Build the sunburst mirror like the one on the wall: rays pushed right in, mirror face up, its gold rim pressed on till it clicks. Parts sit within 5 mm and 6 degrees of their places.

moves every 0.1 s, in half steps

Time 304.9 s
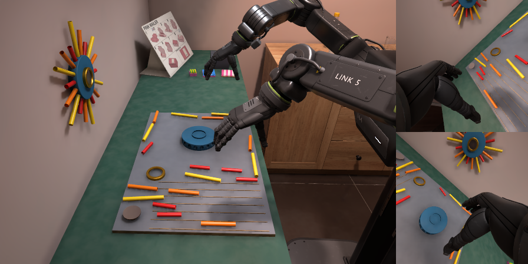C533 R521594477500600500400500505081t513490603i518589604m503590605r489590602l476588586e596551532 L525592381500600500600500495081t513510603i518411604m503410605r489410602l476412586e588546314

R502498500 L502498500
B503497500
B510488502
B520476504
B529466505
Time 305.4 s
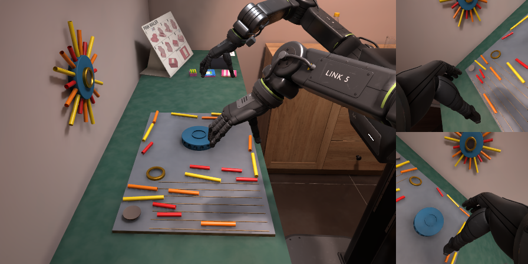C533 R515593482500600501400500504081t513490603i518589604m503590605r489590602l476588586e591552537 L520592386500600501600500496081t513510603i518411604m503410605r489410602l476412586e584546320

R495506513 B534460505
B536458506
B535460506
B530465505
L507498493 B522473504
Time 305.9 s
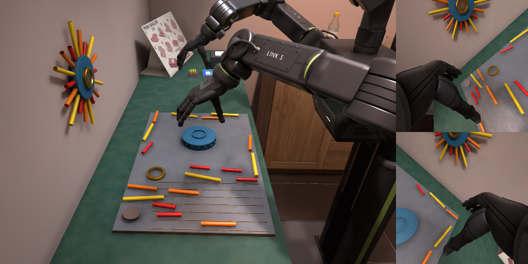C533 R495594504500600500400500502081t513490603i518589604m503590605r489590602l476588586e572551558 L502592407500600500600500498081t513510603i518411604m503410605r489410602l476412586e569546340

B513484502
hold
hold
hold
hold
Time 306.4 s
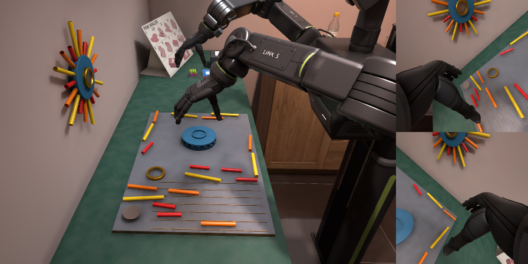C533 R495593504500600500400500502081t513490603i518589604m503590605r489590602l476588586e568551562 L502592408500600500600500499081t513510603i518411604m503410605r489410602l476412586e566546344

hold
hold
hold
hold
hold
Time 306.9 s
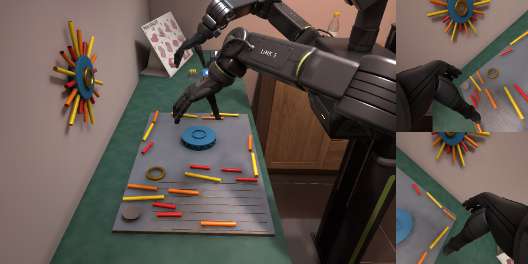C533 R494594505500600500400500502081t513490603i518589604m503590605r489590602l476588586e568551562 L501592409500600500600500498081t513510603i518411604m503410605r489410602l476412586e566546344

hold
hold
hold
Li499500500m500511500r500504501
Li497500500m500533492r500524499l501513505
